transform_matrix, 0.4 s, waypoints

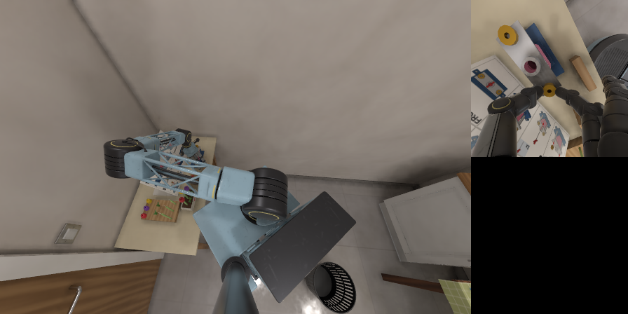R 687 79 112, 0 0 -100, -97 -22 0, 21, tips 0 -24 175, 30 104 172, 0 21 178, -30 102 173. Base. Camera -5 165 1180, 41 -29 -86, -58 -82 0
matrix: 0.224 -0.975 -0.002 0.687 -0.975 -0.224 0.002 0.079 -0.002 0.001 -1.000 0.112; gripper: 0.021; thumb: 0.000 -0.024 0.175; index: 0.030 0.104 0.172; middle: 0.000 0.021 0.178; ring: -0.030 0.102 0.173
base: 0.000 0.000 0.000

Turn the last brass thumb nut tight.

matrix: -0.421 -0.907 -0.004 0.688 -0.907 0.421 0.005 0.081 -0.003 0.006 -1.000 0.113; gripper: 0.007; thumb: 0.000 -0.018 0.174; index: 0.030 0.098 0.175; middle: 0.000 0.010 0.174; ring: -0.030 0.094 0.177
base: 0.000 0.000 -0.001
